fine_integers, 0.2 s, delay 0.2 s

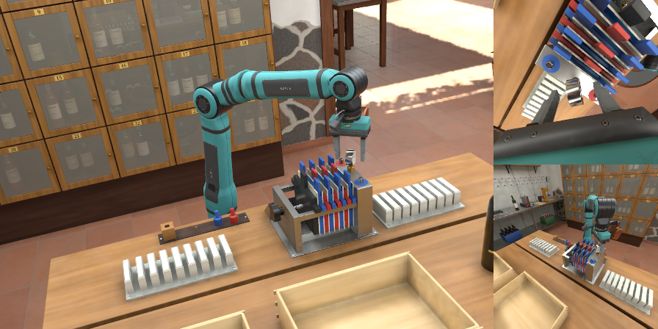R 467 426 1131, 0 0 -100, -48 -88 0, 64. Base. Camera 1771 101 1829, -89 1 -46, 7 99 -12
46710,42604,113057,-30452,7720,47,6421,0,0,0

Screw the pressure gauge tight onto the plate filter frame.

46681,42678,113001,-30437,7947,-7,2421,-5,-8,0
